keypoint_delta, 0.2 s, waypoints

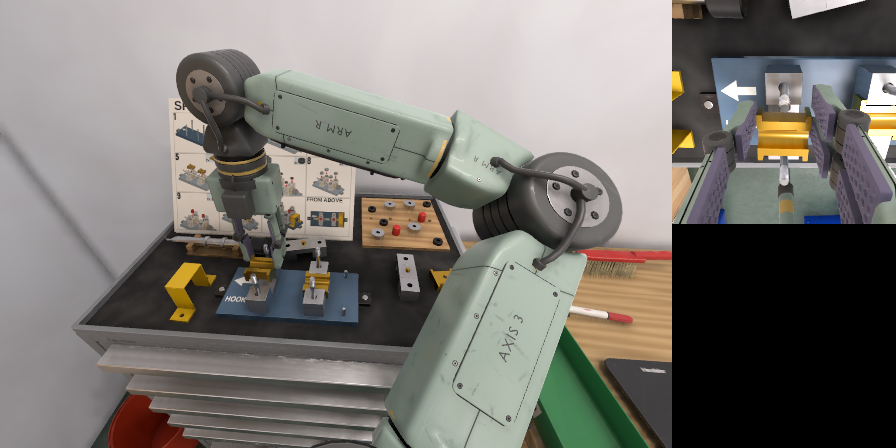R -122 297 315, 0 100 0, 100 0 -7, 41. Base. Camera 1348, 0 61 79, 100 0 0

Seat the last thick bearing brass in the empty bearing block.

R500500500510500499490500501 B500500500
